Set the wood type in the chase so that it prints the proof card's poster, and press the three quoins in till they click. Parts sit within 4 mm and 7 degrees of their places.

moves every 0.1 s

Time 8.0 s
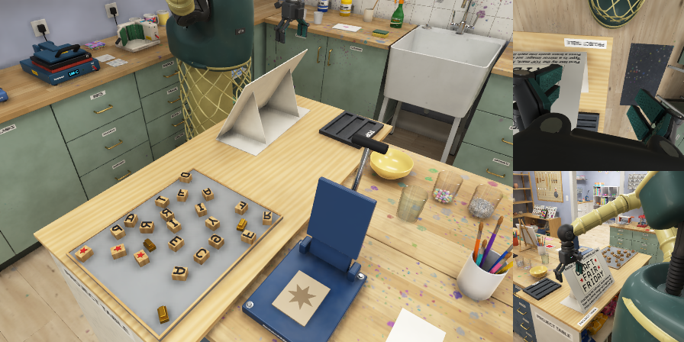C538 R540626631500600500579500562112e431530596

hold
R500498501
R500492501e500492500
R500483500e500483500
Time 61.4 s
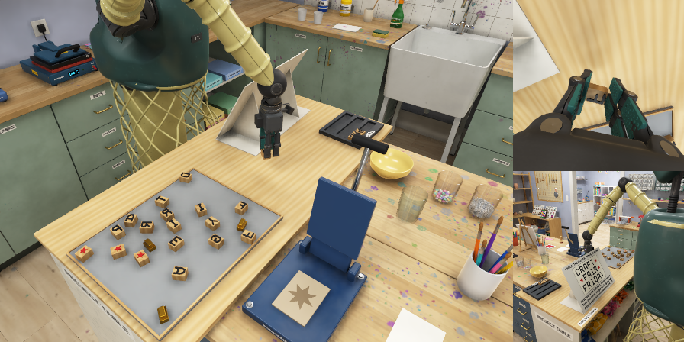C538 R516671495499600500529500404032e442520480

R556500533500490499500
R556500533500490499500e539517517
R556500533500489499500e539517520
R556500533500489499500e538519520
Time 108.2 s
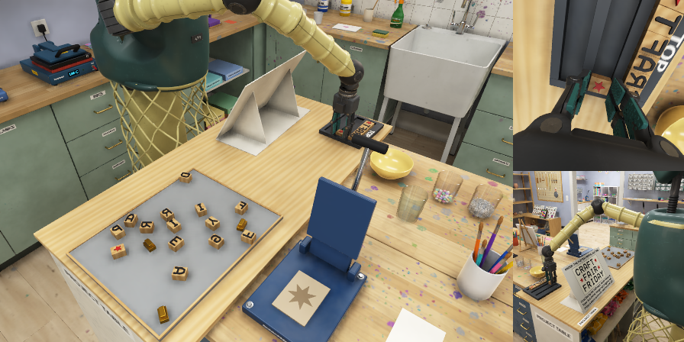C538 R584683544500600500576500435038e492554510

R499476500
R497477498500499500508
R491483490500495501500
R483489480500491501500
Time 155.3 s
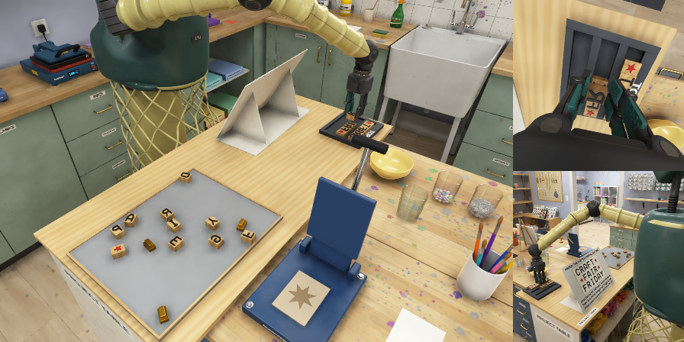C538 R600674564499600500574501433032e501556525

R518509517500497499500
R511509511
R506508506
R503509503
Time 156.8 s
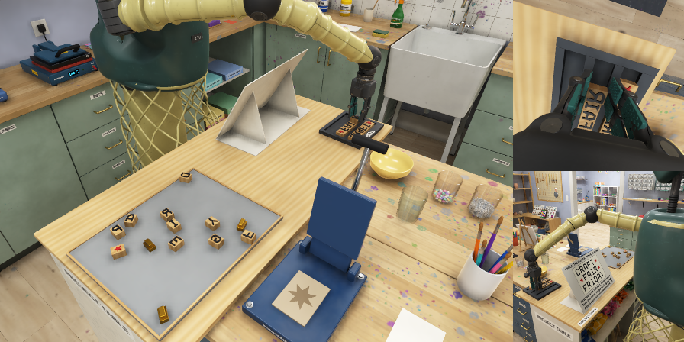C538 R605680568500600500576500435032e506565531

hold
R500501500496499495500
R499502500493499491500
R499502501494500492500
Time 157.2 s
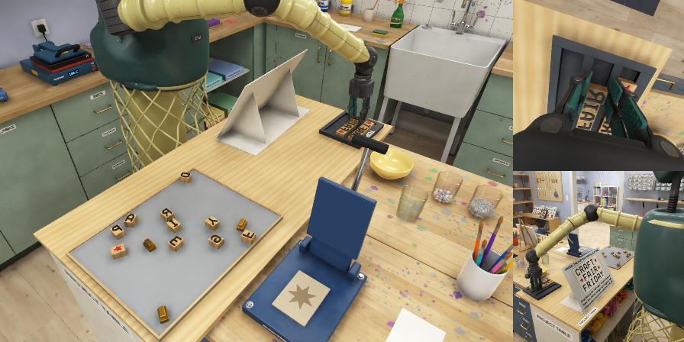C538 R605681568506600495576492435032e505561532

R499503501496501496500
R498503502
R497502502500500500500
R499501501503500504500
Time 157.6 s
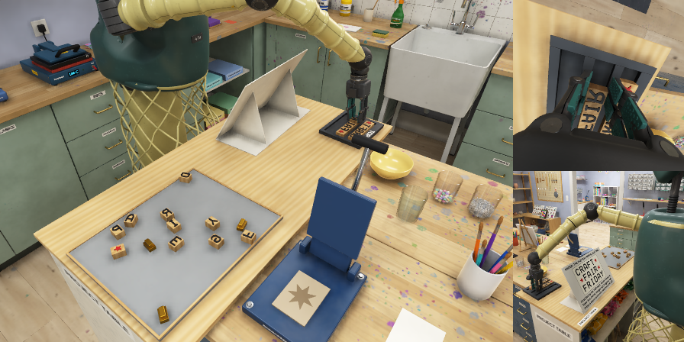C538 R604682569510599491575487435032e506559534

R501503499506500507500
R501504498507500507500
R500504497505500505500
R498502496
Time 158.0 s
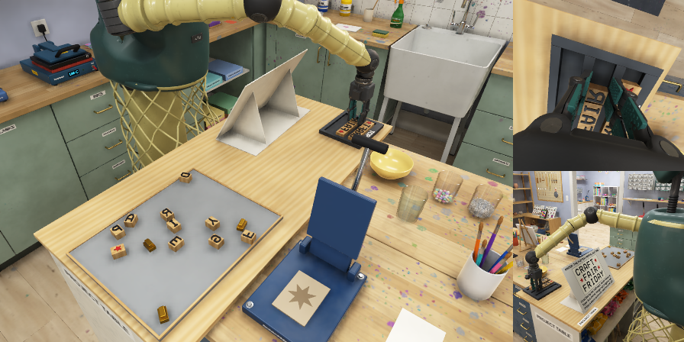C538 R604684568501600500576499435032e506567531

R497500496
R498501498
R500503499
hold
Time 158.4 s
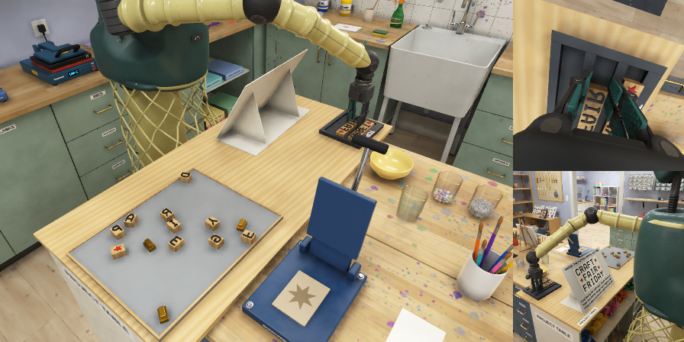C538 R604684567500600500576500435032e505567530

hold
R499501499500500500514
R499500499500500500505
R500499500
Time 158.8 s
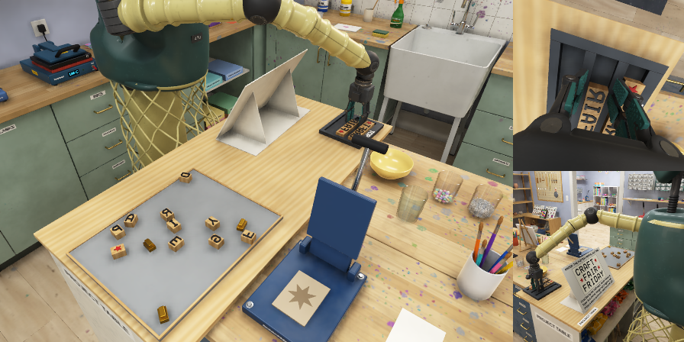C538 R603685566500600500576500435046e505567529

R501496501
R500489501e499490502
R500481500
R500477500
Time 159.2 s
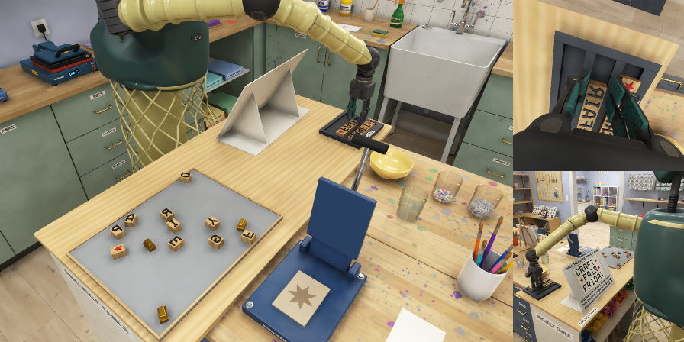C538 R604680566501600500576499435038e505563530

R499479500
R500486500
R500493500
R500497501
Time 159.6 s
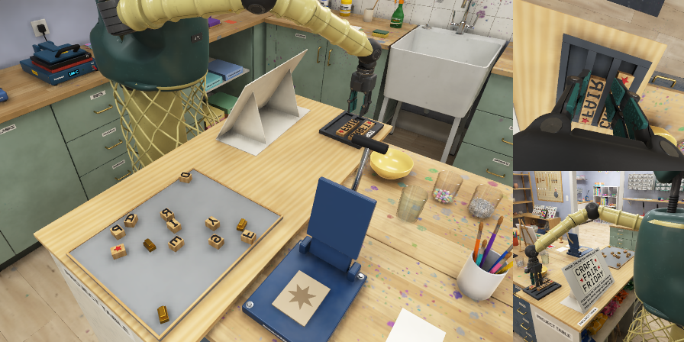C538 R604674566501600500576499435038e504559529

hold
hold
R500500500
B500500499
B500500489
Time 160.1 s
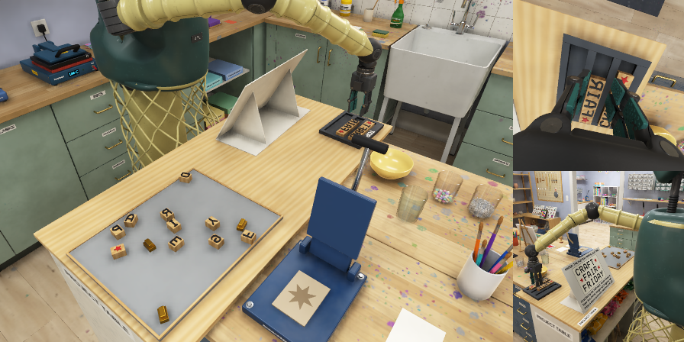C538 R603673566500600500575500434038e504559529

B500500475
R499499498 B500500467
B500500472
hold
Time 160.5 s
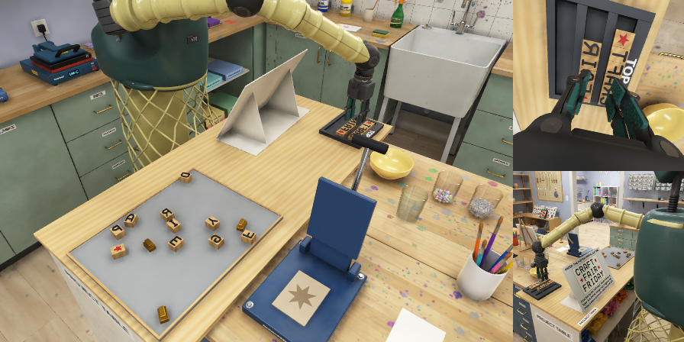C538 R597673549501600500570500428038e495559521

hold
R501500501500500500508 B500500500
R499500498
R495499496500501501500
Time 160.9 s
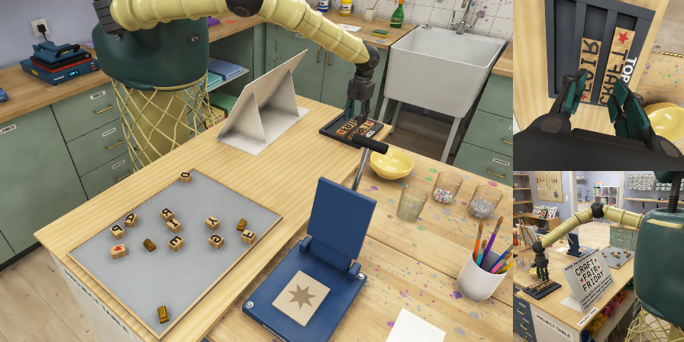C538 R597673549501600500570500428045e494559520

R488500491500503501500
R480500484500506500500
R466500473500510500500
R453500462500514500500e472471469
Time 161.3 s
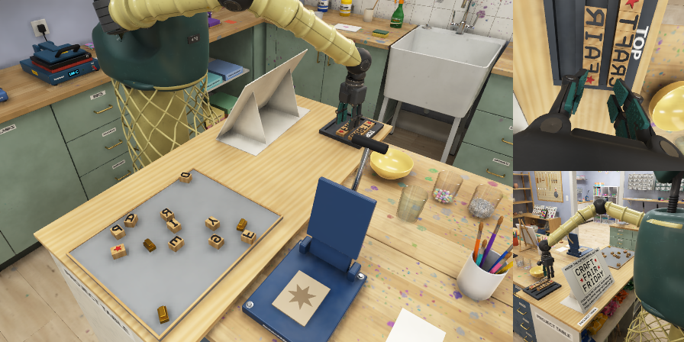C538 R585674540500600500560500420046e488554513

R444501455500516500500e466468466
R440501453500517500500e462470464
R439501451500518501500e460473465
R438501450500518501500e459474468
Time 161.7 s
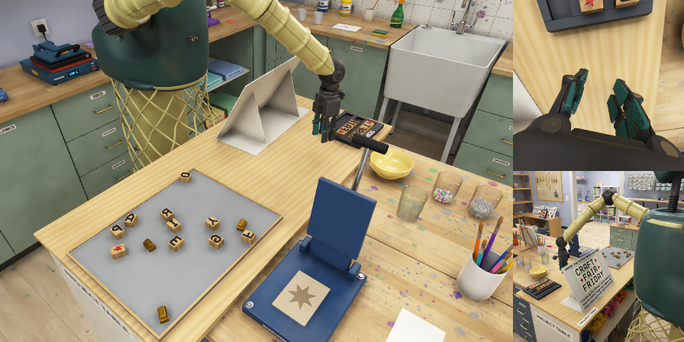C538 R559674519501600499538499407046e472540498

R438501450500518501500e458476471
R438501451500518501500e457478473
R439501451500518501500e457480475
R439501451500518501500e456482477
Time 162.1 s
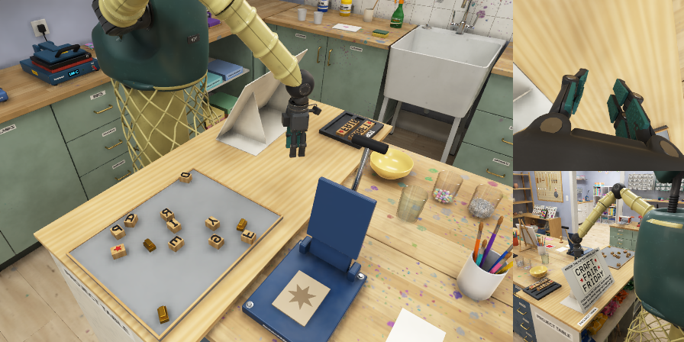C538 R535674500501600499514499401046e453530486

R439501451500518501500e455485478
R439501451500518501500e455487479
R439501451500518501500e454488481
R439501451500517501500e454490483
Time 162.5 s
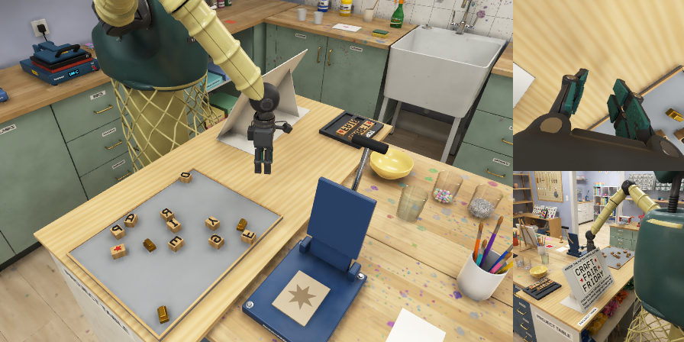C538 R508675479501600500487500401046e432524477

R439501451500517501500
R440501451500518501500
R439502451500518501500e452496486
R439501451499518501500
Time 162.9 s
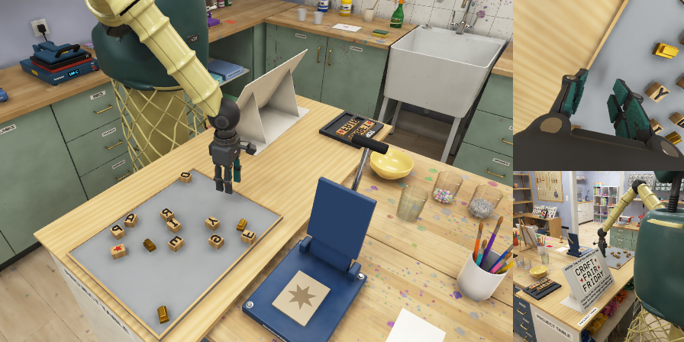C538 R477676455501600501458501409046e409522469

R440500451499518501500
R440501451499517501500
R441501451499517501500e453504493
R442501452500517501500e456505495
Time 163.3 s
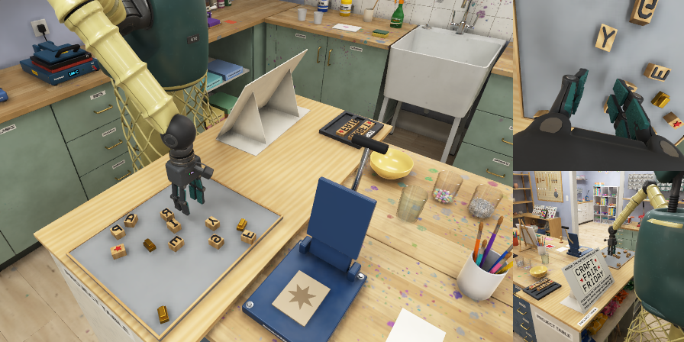C538 R450677434500600500435500424046e386523465

R446501454500517501500
R449500457499515501500
R454500460499514501500
R459500463499512500500e474508499
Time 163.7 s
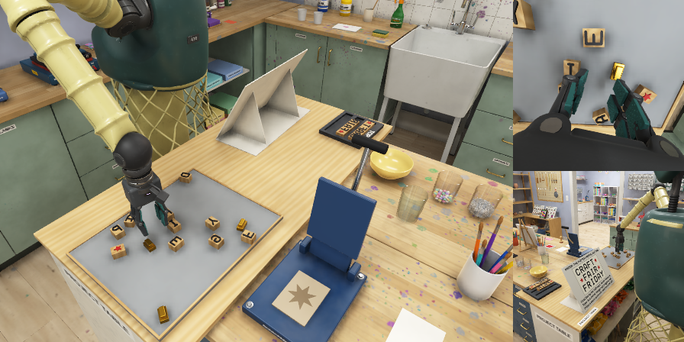C538 R428677416500600501420501440046e367528463

R465501467499511501500e480507499
R470500472499510501500e483508499
R474500477499508501500e486507499
R479500480499506501500e489506499
